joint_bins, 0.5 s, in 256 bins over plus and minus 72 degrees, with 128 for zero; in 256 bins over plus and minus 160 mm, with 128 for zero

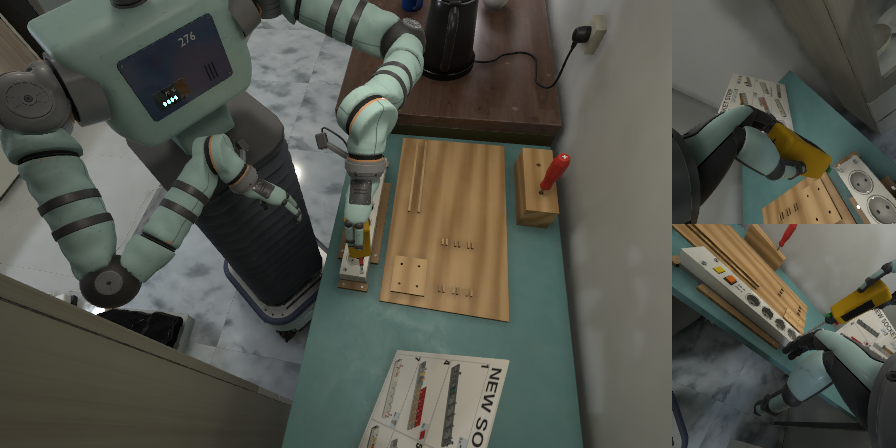R joints 51 29 -82 133 53 -116 120, 270 4 120, 0 0 -100, 91 42 0, 74, tips 12 -4 104, 18 83 105, 3 83 105. L joints 61 41 -48 103 87 -82 40, 485 47 246, 0 0 -100, -64 77 0, 37, tips 13 -14 105, 18 -65 105, 4 -63 105. Torso joints 370. Base. Camera 731 -160 819, -42 28 -86, 68 73 -9

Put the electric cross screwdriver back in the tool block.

128 128 128 128 128 128 128 235 128 128 128 128 128 128 128 128 128 133 134 131 130 136 124 132 71 128 128 128 128 128 128 128 128 128 128 128 128 128
